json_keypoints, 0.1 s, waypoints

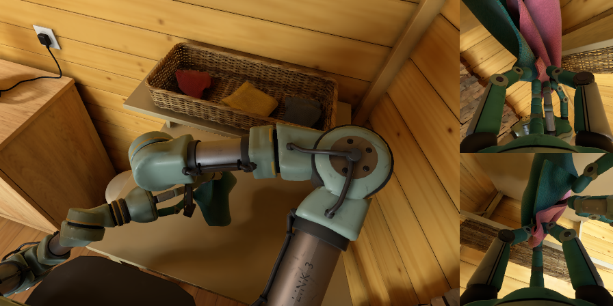R 473 -55 334, 59 -17 -79, 27 96 -1, 4, tips 0 -6 147, 10 6 147, -10 8 147. L 435 -10 272, 71 -69 -10, 70 72 0, 21, tips 0 27 147, 15 -9 147, -10 -6 147. Base. Camera 118 -174 874, 60 13 -79, 29 -95 7
{"right": {"points": [402.2, -34.5, 428.5, 469.4, -67.0, 333.7, 476.1, -43.6, 333.5], "thumb": [0.0, -6.4, 146.7], "index": [9.6, 6.1, 147.4], "middle": [-9.6, 8.4, 146.5]}, "left": {"points": [349.1, 72.8, 284.1, 449.1, 4.4, 271.6, 420.3, -25.2, 271.5], "thumb": [0.0, 26.6, 146.7], "index": [15.2, -8.6, 147.1], "middle": [-10.3, -6.0, 147.0]}, "base": [0.0, 0.0, 0.000]}

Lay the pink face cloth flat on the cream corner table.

{"right": {"points": [401.6, -34.1, 428.4, 463.2, -88.0, 334.1, 481.9, -21.4, 333.7], "thumb": [0.0, 27.8, 119.6], "index": [-32.3, -18.4, 104.0], "middle": [28.0, -16.5, 107.2]}, "left": {"points": [349.2, 72.6, 283.9, 449.2, 4.3, 271.4, 420.1, -25.7, 271.4], "thumb": [0.0, 26.1, 146.6], "index": [15.1, -8.4, 147.1], "middle": [-10.1, -5.7, 147.0]}, "base": [0.2, 0.0, 0.000]}
